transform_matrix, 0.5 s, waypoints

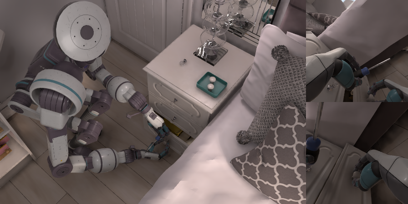R 593 32 176, 46 89 0, 87 -45 -18, 21, tips 22 38 153, 34 80 155, 8 79 154. L 583 5 346, 34 -9 -94, -84 42 -34, 25, tips 21 -33 153, 33 -77 154, 9 -80 154. Base. Camera 793 -895 2018, -15 55 -82, 97 23 -3
right matrix: 0.158 0.874 0.460 0.593 -0.078 -0.453 0.888 0.032 0.984 -0.177 -0.003 0.176; gripper: 0.021; thumb: 0.022 0.038 0.153; index: 0.034 0.080 0.155; middle: 0.008 0.079 0.154
left matrix: -0.429 -0.837 0.339 0.583 -0.901 0.425 -0.090 0.005 -0.068 -0.344 -0.936 0.346; gripper: 0.025; thumb: 0.021 -0.033 0.153; index: 0.033 -0.077 0.154; middle: 0.009 -0.080 0.154
base: 0.000 0.000 0.000

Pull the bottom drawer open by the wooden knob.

right matrix: 0.155 0.875 0.459 0.520 -0.080 -0.452 0.888 -0.112 0.985 -0.174 0.000 0.176; gripper: 0.007; thumb: 0.026 0.073 0.138; index: 0.031 0.061 0.148; middle: 0.008 0.061 0.146
left matrix: -0.428 -0.838 0.339 0.583 -0.901 0.424 -0.090 0.005 -0.068 -0.344 -0.937 0.347; gripper: 0.011; thumb: 0.025 -0.071 0.138; index: 0.031 -0.060 0.148; middle: 0.008 -0.062 0.146
base: 0.000 0.000 0.001
